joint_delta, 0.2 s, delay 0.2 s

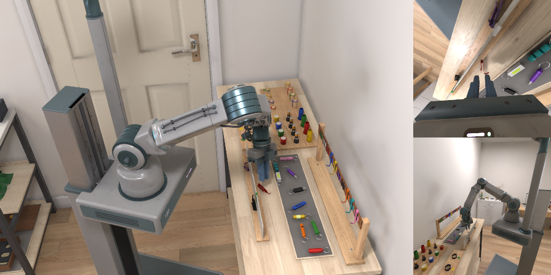R joints -5 60 51 114 104 -65 -49, 417 249 66, 14 -31 -94, 48 85 -21, 12. Torso joints 592. Base. Camera 685 -926 1218, -30 73 -62, 94 32 -7

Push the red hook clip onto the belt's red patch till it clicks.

R485539483510459521552500 T501 B500500500
